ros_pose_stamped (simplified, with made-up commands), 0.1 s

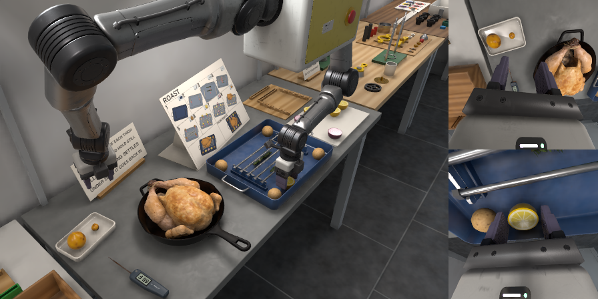R -12 5 41, 0 0 -100, 3 -100 0, 60. L 266 533 230, 30 -6 -95, -22 -98 -1, 50. Base. Camera -490 858 875, 54 -60 -60, -74 -67 0
right_pose: {position: {x: -0.0119, y: 0.0050, z: 0.0410}, orientation: {x: -1.000, y: -0.014, z: 0.000, w: 0.001}}
right_gripper: {position: 0.0601}
left_pose: {position: {x: 0.2662, y: 0.5334, z: 0.2297}, orientation: {x: 0.981, y: -0.109, z: 0.157, w: 0.015}}
left_gripper: {position: 0.0499}
base: {forward: 0.0000, left: 0.0000, turn_left: 0.000}

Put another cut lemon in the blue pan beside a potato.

right_pose: {position: {x: -0.0099, y: -0.0106, z: 0.0790}, orientation: {x: -1.000, y: -0.014, z: 0.000, w: 0.000}}
left_pose: {position: {x: 0.2660, y: 0.5332, z: 0.2297}, orientation: {x: 0.982, y: -0.109, z: 0.156, w: 0.014}}
